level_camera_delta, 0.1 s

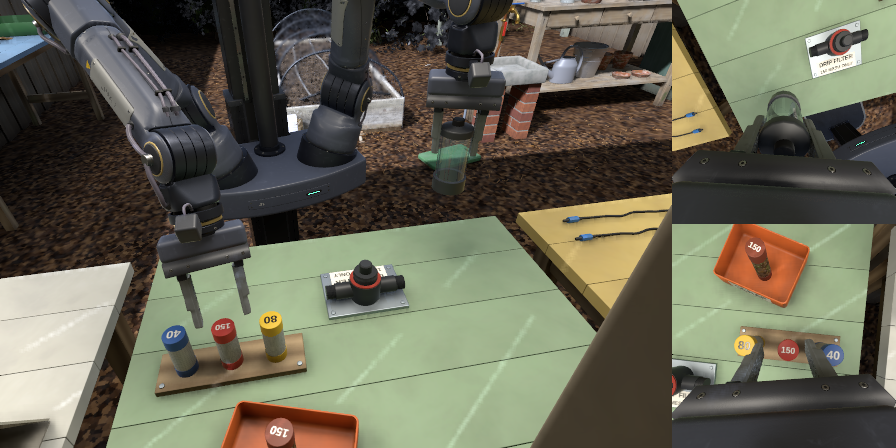R -172 428 374, 14 92 -37, -94 0 -35, 56. L 195 299 619, 0 100 0, -98 0 20, 52. Base. Camera 559, -1 60 80, 100 2 0

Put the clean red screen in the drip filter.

R487503519501502501500 L500499500500500500490 B500500500
